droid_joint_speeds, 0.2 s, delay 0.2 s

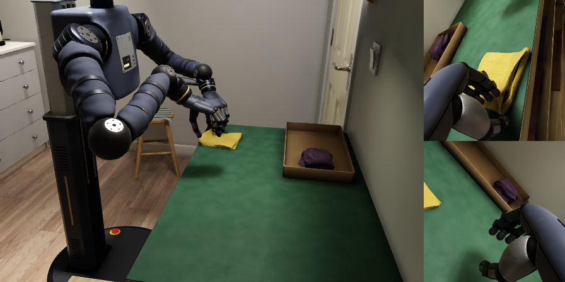R joints 47 48 -67 143 23 -86 65, 409 -106 915, 14 4 -99, 95 29 14, 42, tips 14 19 124, 21 75 126, 4 75 125, -13 76 122, -28 78 109. L joints 6 61 -32 131 57 -49 -7, 376 169 827, 6 -9 -99, -56 82 -11, 31, tips 15 -24 124, 21 -70 125, 4 -70 125, -12 -71 122, -28 -72 109. Torso joints 677. Base. Camera 605 -1211 1360, -15 91 -39, 99 17 1

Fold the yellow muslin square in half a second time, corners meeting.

[0.00, 0.00, 0.00, 0.00, 0.00, 0.00, 0.00, 0.57, 0.000, 0.000, 0.000, 0.000, 0.000, 0.000, 0.000, 0.000, 0.000, 0.000, 0.000, 0.000, 0.000, 0.000, 0.000, 0.00, -0.02, -0.01, -0.01, -0.02, 0.00, 0.00, 0.71, 0.000, 0.003, 0.000, 0.000, -0.005, 0.000, 0.000, 0.002, 0.000, 0.000, 0.002, 0.000, 0.000, 0.002, 0.000, 0.000, 0.000, 0.000, 0.00]
